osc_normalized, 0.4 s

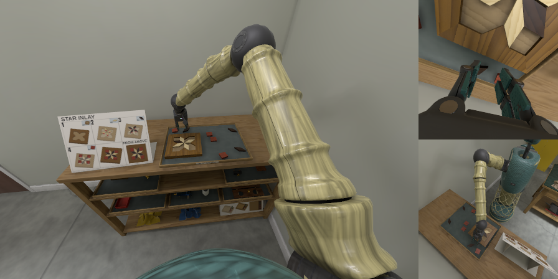R 961 -129 83, 37 -4 -93, 10 99 0, 43. Camera 131 -30 612, 74 -27 -62, -34 -94 0

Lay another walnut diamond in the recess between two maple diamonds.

[0.193, -0.140, -0.020, -0.010, -0.011, -0.421, 0.23]
